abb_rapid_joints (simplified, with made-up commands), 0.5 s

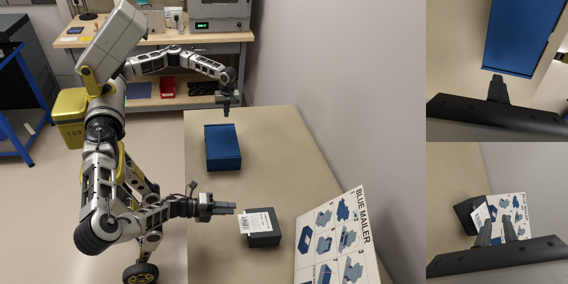R joints 83 89 -131 127 -47 -55 37, 434 -383 144, 98 -10 -18, 18 -2 98, 24. L joints 91 26 -95 72 93 -86 -51, 540 137 153, 0 -1 -100, -99 12 0, 0. Torso joints 442. Base. Camera 267 -887 945, 15 72 -68, 98 -20 0
T_ROB_R: MoveAbsJ [83.4,89.3,-130.7,126.6,-46.7,-55.4,37.3], v10, fine, tool0;
T_ROB_R: g_MoveTo 24.0;
T_ROB_L: MoveAbsJ [91.3,25.6,-95.0,72.2,92.7,-85.8,-50.7], v10, fine, tool0;
T_ROB_L: g_MoveTo 0.0;
Set_torso [441.8];
Set_base [0.0,0.0,0.0];

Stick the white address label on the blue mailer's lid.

T_ROB_R: MoveAbsJ [80.6,90.8,-133.3,122.7,-55.1,-55.3,44.9], v80, fine, tool0;
T_ROB_L: MoveAbsJ [91.0,25.6,-95.2,72.2,92.4,-85.5,-50.6], v10, fine, tool0;
T_ROB_L: g_MoveTo 0.2;
Set_torso [445.4];
